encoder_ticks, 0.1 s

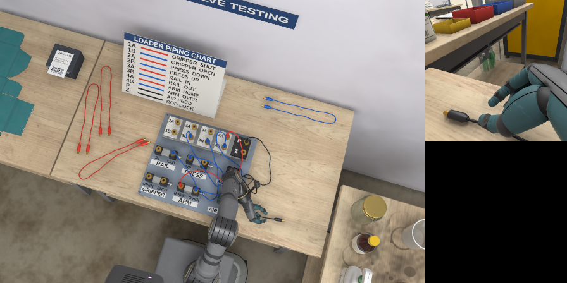R joints 12 30 13 111 -49 90 -144, 358 -168 32, 11 -77 -63, -99 -14 0, 6, tips 13 26 104, 13 53 105, 6 37 62. Torso joints 495. Base. Camera 30 -19 1957, 28 7 -96, 29 -96 2
2183,2391,2197,3312,1492,3069,412,6,13,26,104,13,53,105,6,37,62,495,0,0,2048

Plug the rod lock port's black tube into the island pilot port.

2199,2429,2176,3305,1457,3031,423,6,13,26,104,13,54,105,6,37,62,495,0,0,2048
